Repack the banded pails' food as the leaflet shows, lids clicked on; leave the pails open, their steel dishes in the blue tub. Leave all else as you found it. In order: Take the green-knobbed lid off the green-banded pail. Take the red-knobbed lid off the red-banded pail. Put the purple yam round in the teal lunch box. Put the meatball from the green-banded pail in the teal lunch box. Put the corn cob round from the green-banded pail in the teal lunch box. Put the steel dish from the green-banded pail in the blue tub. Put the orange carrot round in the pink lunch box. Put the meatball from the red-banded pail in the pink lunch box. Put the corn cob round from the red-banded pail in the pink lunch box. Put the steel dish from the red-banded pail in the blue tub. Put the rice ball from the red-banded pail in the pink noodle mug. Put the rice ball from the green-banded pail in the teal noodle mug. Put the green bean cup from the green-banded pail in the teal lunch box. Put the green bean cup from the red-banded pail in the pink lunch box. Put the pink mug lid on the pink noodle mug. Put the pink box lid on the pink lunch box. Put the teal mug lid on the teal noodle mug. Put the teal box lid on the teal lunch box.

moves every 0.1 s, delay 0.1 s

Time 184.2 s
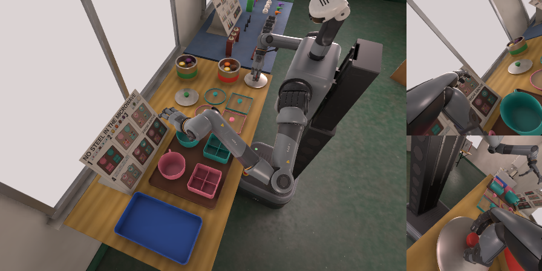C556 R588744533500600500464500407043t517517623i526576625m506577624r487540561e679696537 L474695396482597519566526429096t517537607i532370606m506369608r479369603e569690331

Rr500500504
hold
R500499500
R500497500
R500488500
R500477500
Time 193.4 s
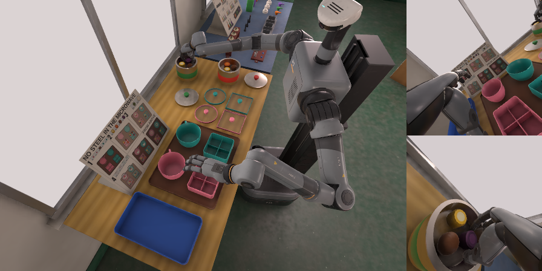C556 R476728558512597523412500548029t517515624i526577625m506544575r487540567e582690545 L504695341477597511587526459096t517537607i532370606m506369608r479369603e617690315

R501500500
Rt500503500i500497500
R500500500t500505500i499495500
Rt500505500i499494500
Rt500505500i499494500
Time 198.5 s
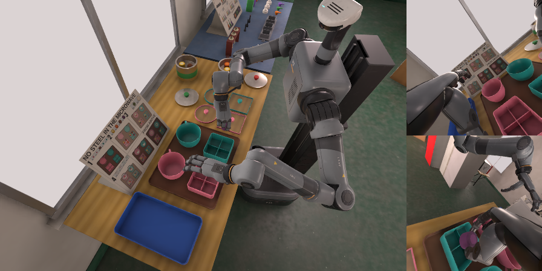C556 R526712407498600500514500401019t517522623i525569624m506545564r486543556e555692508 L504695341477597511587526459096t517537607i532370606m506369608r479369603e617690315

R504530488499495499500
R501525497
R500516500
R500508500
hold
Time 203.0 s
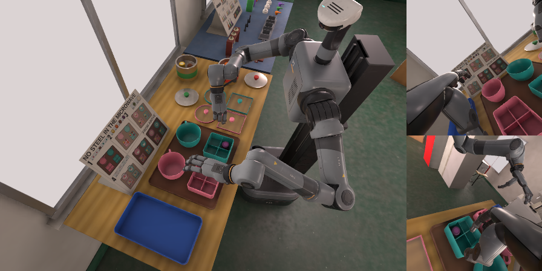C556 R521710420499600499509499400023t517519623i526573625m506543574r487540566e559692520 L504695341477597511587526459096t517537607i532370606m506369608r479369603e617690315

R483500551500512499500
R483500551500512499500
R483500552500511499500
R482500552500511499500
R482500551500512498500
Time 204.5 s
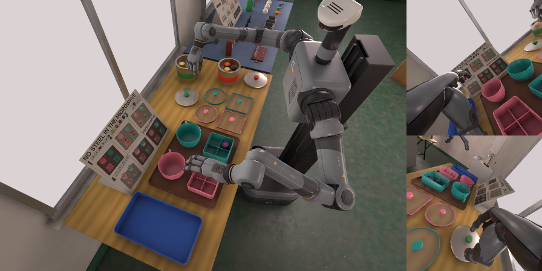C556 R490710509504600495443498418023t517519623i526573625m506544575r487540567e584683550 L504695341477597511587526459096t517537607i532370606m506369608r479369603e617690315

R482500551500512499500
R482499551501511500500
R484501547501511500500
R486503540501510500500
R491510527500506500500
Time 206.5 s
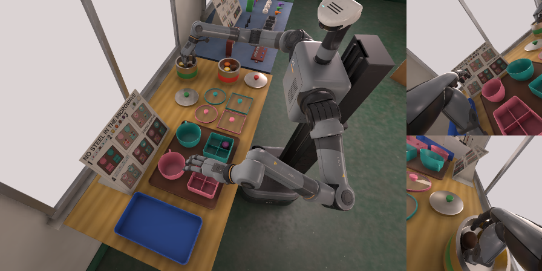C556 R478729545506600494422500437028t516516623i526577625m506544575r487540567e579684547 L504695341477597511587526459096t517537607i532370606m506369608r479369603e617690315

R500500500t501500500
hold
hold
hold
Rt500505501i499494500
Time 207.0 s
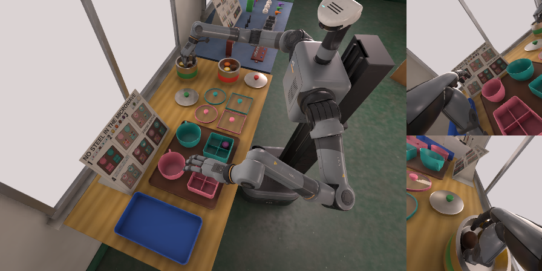C556 R478729545506600494422501437028t517516623i526577625m506544575r487540567e579684547 L504695341477597511587526459096t517537607i532370606m506369608r479369603e617690315

Rt500505500
Ri500494500
Rt500505500i500494500
Ri500494500
Rt499500500i500498500
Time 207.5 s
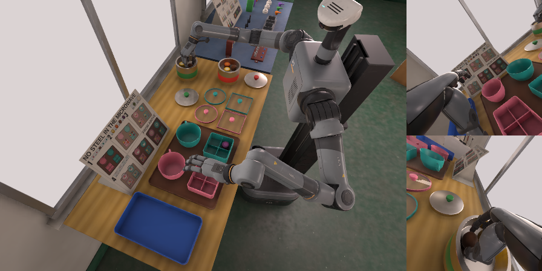C556 R478729545506600494422500437019t517521624i526570625m506544575r487540567e579684547 L504695341477597511587526459096t517537607i532370606m506369608r479369603e617690315

Rt500503499i499495498m500500499r500500499
Rt501508498i499491497m500500497r500500497
Rt502512497i499488496
Rm500500497r500500497
Rt502512498m500500497r500500497
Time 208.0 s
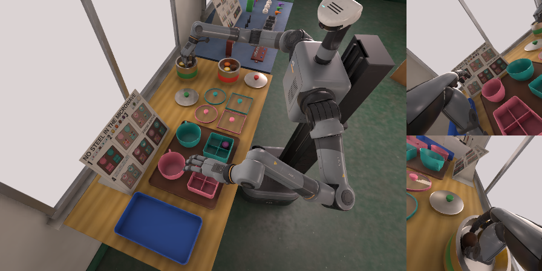C556 R478729545506600494422500437016t516523623i525567624m506544573r487540564e579684547 L504695341477597511587526459096t517537607i532370606m506369608r479369603e617690315

Rm500500497r500500497
Rm500500497r500500497
Rm500500497r500500497
hold
R500495500m500500497r500501498
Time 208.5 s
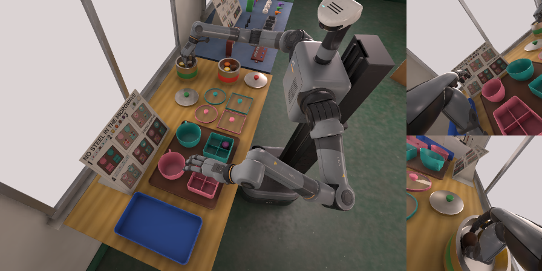C556 R478729545506600494422500437015t516524623i525566624m506544568r487540559e579684547 L504695341477597511587526459096t517537607i532370606m506369608r479369603e617690315

R500483500
R500470498
R502460495500499500500m500501498r500501498
R505461485499496500500
R508472468499493500500
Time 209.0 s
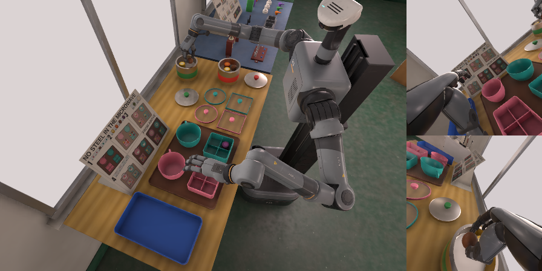C556 R479715543505600494423500436015t516524623i525566624m506544564r487542557e579681548 L504695341477597511587526459096t517537607i532370606m506369608r479369603e617690315

R511485456499490500500e506500503
R513494451498489500500
R514499449498488500500
R514501449498488500500
R513501449498488500500
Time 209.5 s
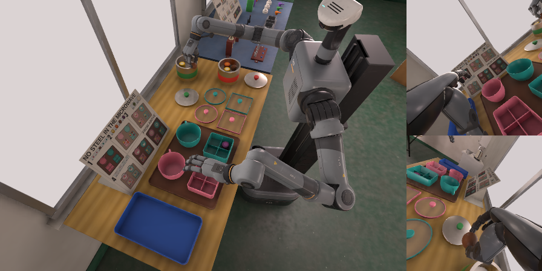C556 R485709518506600493437498423015t516524623i525566624m506545564r487542556e582681549 L504695341477597511587526459096t517537607i532370606m506369608r479369603e617690315

R513500450498488500500
R513500450498488500500
R513500449498488500500
R513500449497488500500
R513500450497488500500
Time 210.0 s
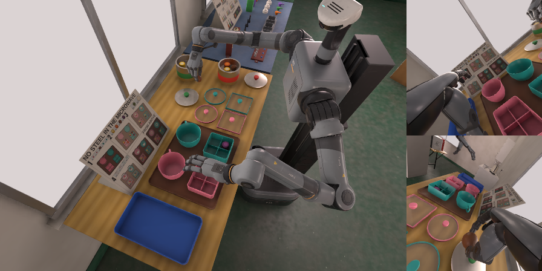C556 R493709490507599491456495410015t516524623i525566624m506545564r487542556e579686545 L504695341477597511587526459096t517537607i532370606m506369608r479369603e617690315

R514500450498489501500
R514500450498489501500
R513500449498488500500
R513501449498488500500
R513500450498488501500
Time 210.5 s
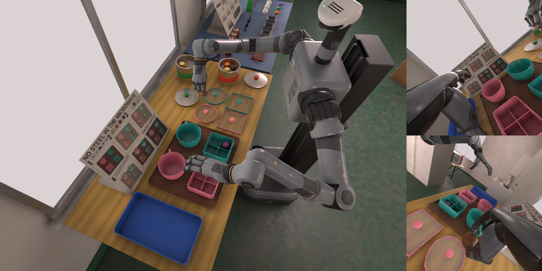C556 R500709465508599490475492403015t516524623i525566624m506545564r487542556e572690537 L505695341477597511587526459096t517537607i532370606m506369608r479369603e617690315

R513500450498489501500
R513500450498489501500
R513500450498488501500
R513500450498488500500
R513500450498489500500
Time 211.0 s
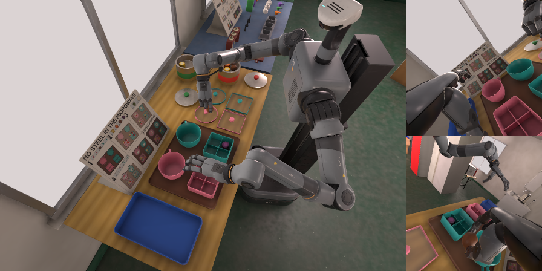C556 R508709433510599488500488401015t516524623i525566624m506545564r487542556e562692523 L504695341477597511587526459096t517537607i532370606m506369608r479369603e617690315

R513503451498489501500
R512509452498489501500
R510518459499491501500
R508528472499494501500
R505531484499496500500
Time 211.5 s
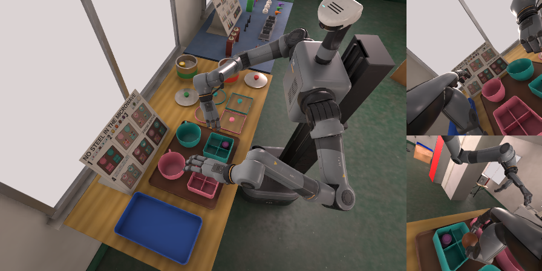C556 R515715408511599489520487403015t516524623i525566624m506545564r487542556e555692506 L504695340477597511587526459096t517537607i532370606m506369608r479369603e617690315

R502527494499498500500
R500520499e503505501
R500512500t503511498i499490498r500501500
R500505500
hold
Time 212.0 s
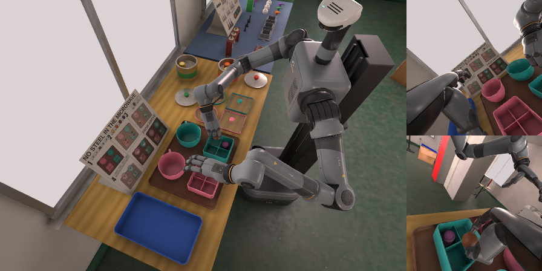C556 R515726405512599488522486404015t516524623i525567624m506545564r486542556e556696502 L504695341477597511587526459096t517537607i532370606m506369608r479369603e617690315

hold
hold
R500509502
R499518503500499500500
R499522503
R500522501
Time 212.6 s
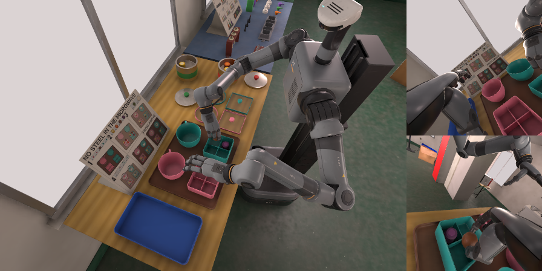C556 R515731406512599488523486404015t517524623i525567625m506545564r486543556e557697502 L504695341477597511587526459096t517537607i532370606m506369608r479369603e617690315

R500521500
R500518500
R500515501
R500511501
R500506500
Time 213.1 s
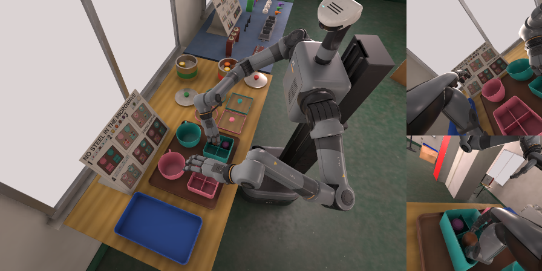C556 R515741406512599488523486404015t517524623i525567625m506545564r486543556e559700501 L504695341477597511587526459096t517537607i532370606m506369608r479369603e617690315

hold
hold
hold
Rt501505499i499494499
Rt500499500i500499500
Ri500501500
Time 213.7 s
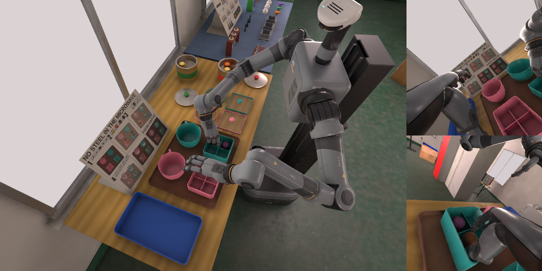C556 R515743406512599488523486404016t517524623i525567625m506545564r486543556e560701501 L504695341477597511587526459096t517537607i532370606m506369608r479369603e617690315

Rt500499500i500502500
Rt500499500
Rt501500500i500503500m500499503r500499502
hold
Rr500499502
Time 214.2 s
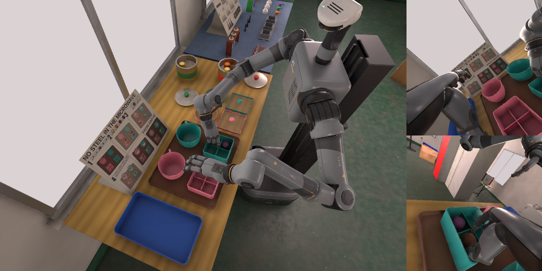C556 R515743406512599488523486404018t517522623i525569625m506544564r486543557e559701501 L504695341477597511587526459096t517537607i532370606m506369608r479369603e617690315

R501499500i500502500
Rt499500500i500502500
R500493500i500502500
R500482500i500502500
R500469501m500500502r500499502
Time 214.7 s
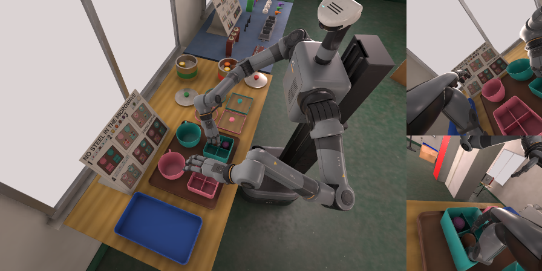C556 R515743406512599488523486404019t517522623i526570625m506544567r487542559e559701501 L504695341477597511587526459096t517537607i532370606m506369608r479369603e617690315

R499458503500501500500i500499500m500500505r500499505
R497452509500506500500m500500506r500499506
R495452517500512499500m500500505r500499505
R492460527501517499500m500500503r500500503
R489471535501522499500m500500502r500500502
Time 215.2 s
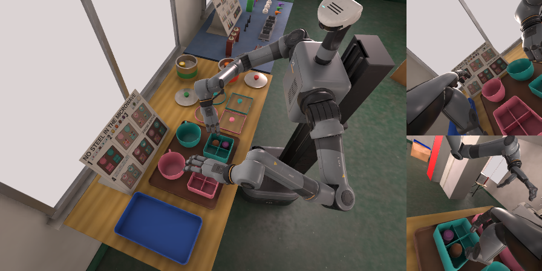C556 R514722409511599487517486402019t516522623i526571625m506544572r487540564e557695507 L504695340477597511587526459096t517537607i532370606m506369608r479369603e617690315

R488483540501526499500
R487492541501527499500
R487497540501526499500
R488499539502526499500
R488500539502526499500
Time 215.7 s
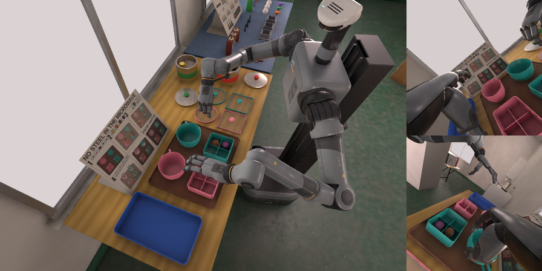C556 R506710432505599485467487407019t516522623i526571625m506543574r487540566e566696525 L504695341477597511587526459096t517537607i532370606m506369608r479369603e617690315

R487500540501526499500
R487501540501526500500
R487500540502526500500
R487500539501527499500
R487500539501527499500
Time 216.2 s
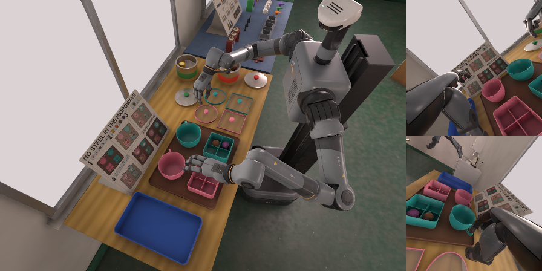C556 R499710454499599486425490434019t516522623i526571625m506543575r487540566e577697536 L504695341477597511587526459096t517537607i532370606m506369608r479369603e617690315

R487500539501526499500
R486500540501526499500
R486501540501526499500
R487501540501527499500
R487500540501527499500
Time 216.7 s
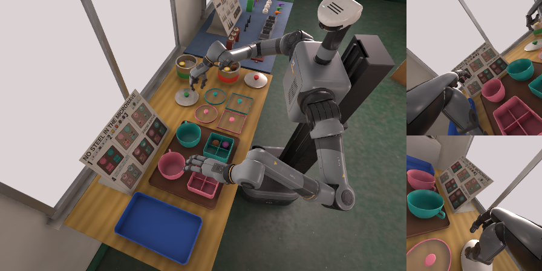C556 R491710476495599488402492479019t516522623i526571625m506543575r487540566e583698540 L504695341477597511587526459096t517537607i532370606m506369608r479369603e617690315

R486500540501526499500
R486500539501526499500
R486500540501527498500
R486500540500527498500
R486500540500526499500
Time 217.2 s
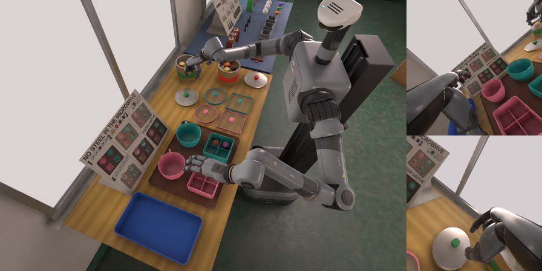C556 R484710499492599492405495530019t516522623i526571625m506543575r487540566e583698540 L504695341477597511587526459096t517537607i532370606m506369608r479369603e617690315

R487500540500526499500
R487500539500527499500
R486500539500527499500
R486500540500526499500e483490494
R486499540500526499500e482488494
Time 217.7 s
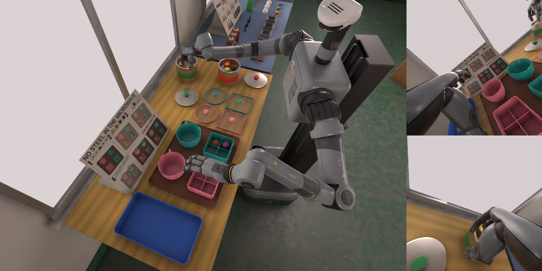C556 R476710521491599494432498573019t516522623i526571625m506543575r487540566e577697537 L504695341477597511587526459096t517537607i532370606m506369608r479369603e617690315

R486499540500527499500e479487491
R487501538500525499500
R488502534500523499500
R491507526500518499500
R494514516500511500500
